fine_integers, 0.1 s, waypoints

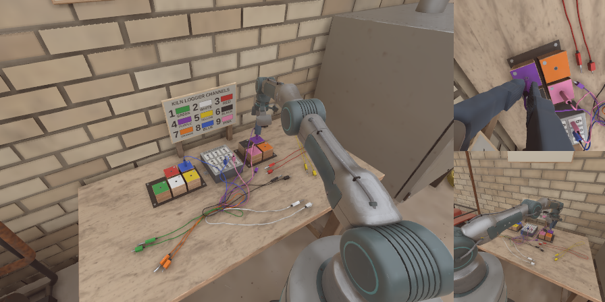R 748 -292 115, 1 9 -100, -76 65 5, 10. Base. Camera 45 324 760, 66 -40 -64, -54 -84 -3
74754,-29244,11487,-12976,28121,1190,1006,0,0,0

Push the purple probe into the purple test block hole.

74332,-28975,9987,-12952,28067,1184,2,64,-91,-1
